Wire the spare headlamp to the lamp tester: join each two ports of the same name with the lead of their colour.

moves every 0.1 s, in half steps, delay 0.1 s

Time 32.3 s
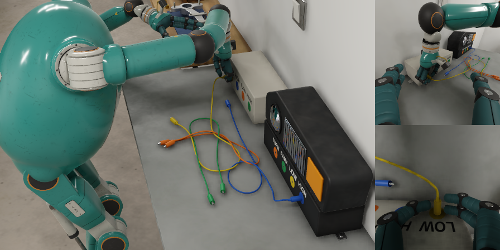C534 R518765721507600502471500596021t500480630i512519631m488519631e496699647 L487733735578522442440502420126t500575645i512426647m488426647e377754783

R493462442504504486500
R502472425505506478500
R512484418507508475500t500499500i500501500m500501500
R516494419507508475500
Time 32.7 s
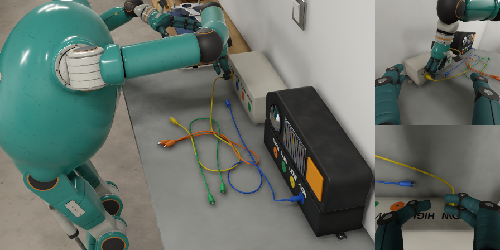C534 R517758710518598505474500596021t500480630i512519631m488519631e502692633 L487732735578522442440502420126t500575645i512426647m488426647e377754783

R514498434504506480500t500499500
R508500456502504490500m500501500
R504502476500502496500
R502502490
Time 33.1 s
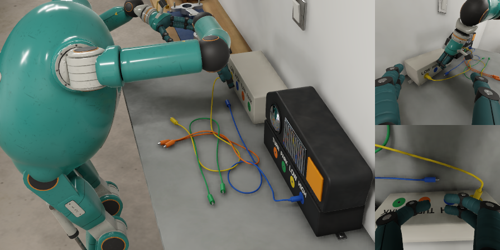C534 R520757695533594508478500598023t500479630i512520631m488519631e505690617 L487732734578522442440502420126t500575645i512426647m488426647e377754783

hold
hold
hold
hold
R505508485
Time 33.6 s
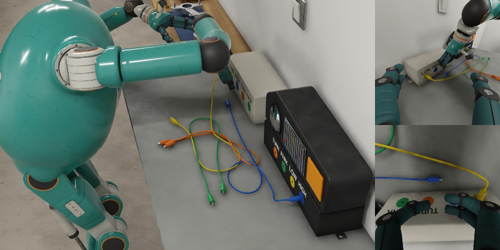C534 R520757694533594507479500598023t500479630i512520631m488520631e505690616 L487732735578522442440502420126t500575645i512426647m488426647e377754783

R510518467e501502468
R519528447e501506448
R524534434e498512436
R524544436e496518439
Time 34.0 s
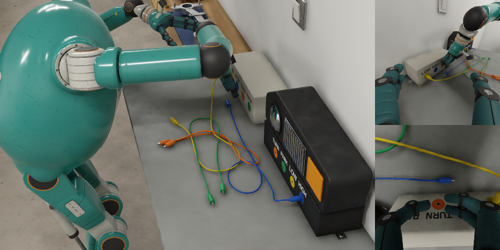C534 R523762685533594507479500598023t500479630i512520631m488520631e505691610 L487733735578522442440502420126t500575645i512426647m488426647e377754783

R522546449e496520455
R515548471e499524478
R510540491
R505526502
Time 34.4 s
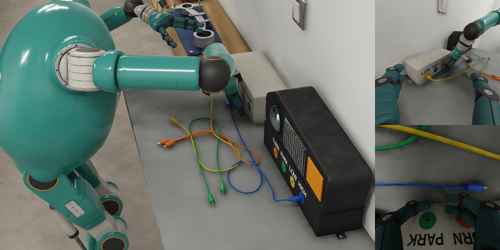C534 R527772676533594507479500598023t500479630i512520631m488520631e505695600 L487733734578522442440502420126t500575645i512426647m488426647e377754783

R501514503
R500504500
R496502498
R485502495
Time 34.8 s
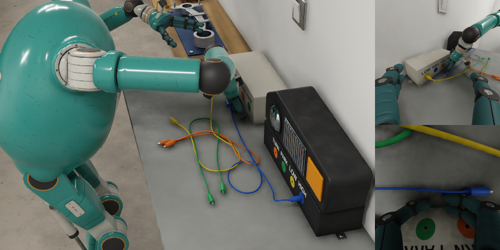C534 R528774677533594507479500598023t500479630i512520631m488520631e505698601 L487732735578522442440502420126t500575645i512426647m488426647e377754783

R470502493i500501500
R464502493
R462500492
R462500492i500501501
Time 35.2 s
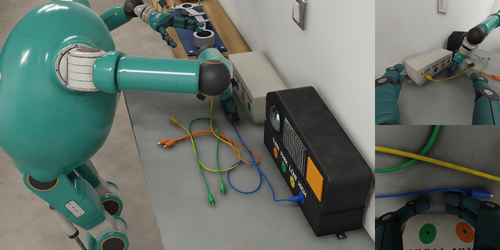C534 R521774675533594507479500598023t500479630i512520630m488520631e504698600 L487733735578522442440502420126t500575645i512426647m488426647e377754783

R466498494500498500500
R481486498i500501501
R497472503500498500500
R502470505499486502500i500499500
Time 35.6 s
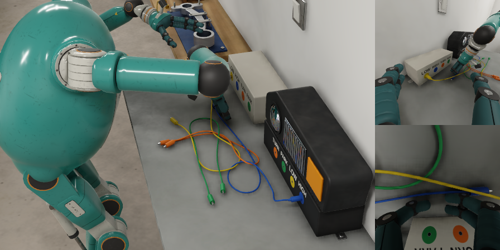C534 R516772674534594508478500597024t500479630i512521631m488520631e504698598 L487733735578522442440502420126t500575645i512426647m488426647e377754783

R502476505497474503500
R500482504497468503500e499476493
R499486506497464503500
R499486506495464502500
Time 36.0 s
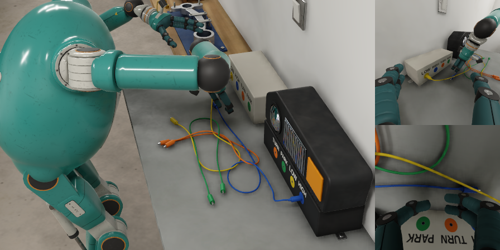C534 R516767675530595512459501591023t500479630i512520631m488520631e504693597 L487733735578522442440502420126t500575645i512426647m488426647e377755783

R498488505495464502500
R497490507497464503500
R499490508497464501500
R499490508497466501500
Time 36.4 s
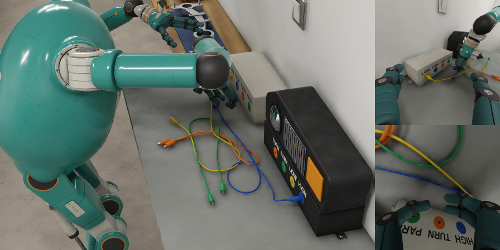C534 R515765677524596516435503576023t500479630i512520631m488520631e504690595 L487732735578522442440502420126t500575645i512426647m488426647e377755783

R497490507495466502500
R496490509495464502500
R493492510497464503500
R494492508497464503500
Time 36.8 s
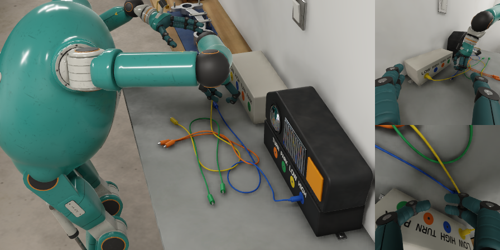C534 R514763679518596519417505556023t500479630i512520631m488520631e504688595 L487732735578522442440502420126t500575645i512426647m488426647e377755783

R496494509495464502500
R495494511495464502500e500490509
R495494511497466503500
R493494510497466503500
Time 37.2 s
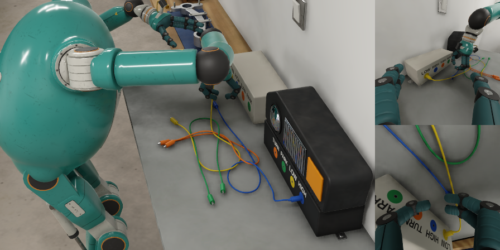C534 R513761681511597520405504531023t500479630i512520631m488520631e504687596 L487732735578522442440502420126t500575645i512426647m488426647e377754783

R493498510495464502500
R495496511495464502500
R495494511497464503500
R493494510497464503500
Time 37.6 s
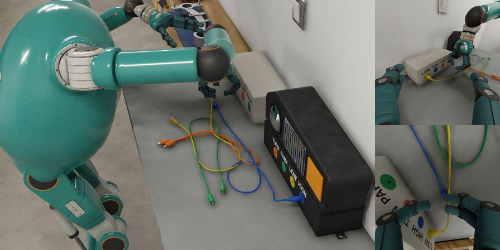C534 R511760683504598519400503504023t500479630i512520631m488520631e504687599 L487733735578522442440502420126t500575645i512426647m488426647e377754783

R493496512495464502500
R493496512495466502500
R494494513497466501500e502496520
R493494512497472501500
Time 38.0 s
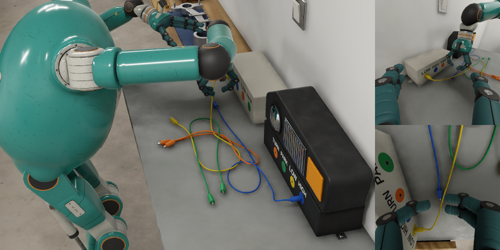C534 R510759686497599516403501477023t500479630i512520631m488520631e505688603 L487733735578522442440502420126t500575645i512426647m488426647e377754783

R493494512497480501500
hold
R499498502
R500500500500500500500
